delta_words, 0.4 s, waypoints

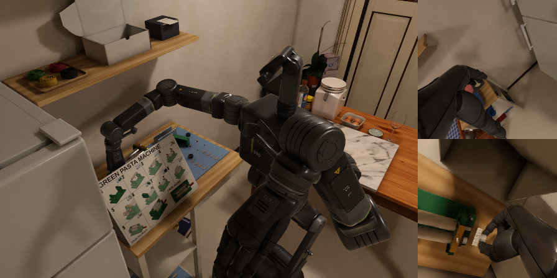R -445 926 1019, -52 74 43, 45 67 -60, 4, tips 15 32 124, 16 58 126, 7 45 63, -10 43 56, -22 42 51. L 56 469 295, 0 100 0, 77 0 63, 96, tips 15 12 123, 21 -106 124, 4 -106 125, -13 -107 122, -28 -104 102. Base. Camera 1090, -1 61 79, 100 2 0

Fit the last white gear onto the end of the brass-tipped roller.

R left 18 down 46 near 13 tipaway 14 cw 2 tipright 8 close 4t501509497i500491497m500500500r500500500l501499500 L right 0 tipaway 0 B500500500
